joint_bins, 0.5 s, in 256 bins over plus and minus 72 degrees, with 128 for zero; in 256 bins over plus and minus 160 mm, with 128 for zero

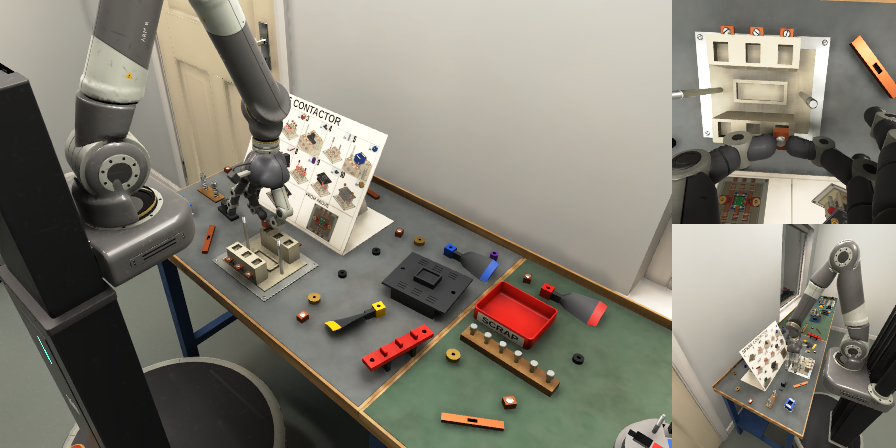R joints 11 18 3 141 -16 34 -97, 352 -53 83, -15 -3 -99, 4 100 -4, 8, tips 0 -20 158, 30 95 176, 0 12 160, -30 95 177. Torso joints 717. Base. Camera -269 -872 831, 58 55 -60, 68 -73 -1

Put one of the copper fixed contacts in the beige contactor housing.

126 130 127 128 127 125 131 0 128 128 128 128 128 128 128 128 128 128 128 128 128 128 128 128
